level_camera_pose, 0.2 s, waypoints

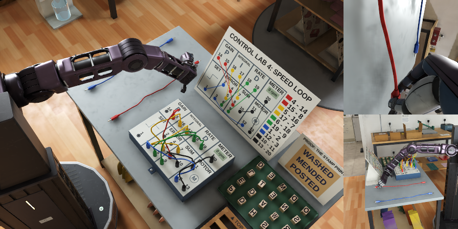R 103 1141 974, 63 60 49, -66 8 75, 2, tips 13 30 104, 13 50 106, 6 38 53, -8 34 48, -18 34 43. Base. Camera 1170, 1 85 53, 100 -1 0
R526785494563560549434508575002t500500500i500500500m500500500r500500500l500500500 B500500500

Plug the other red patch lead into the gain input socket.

R524779492558566548428514567000t500506498i501493498m500500501r499501500
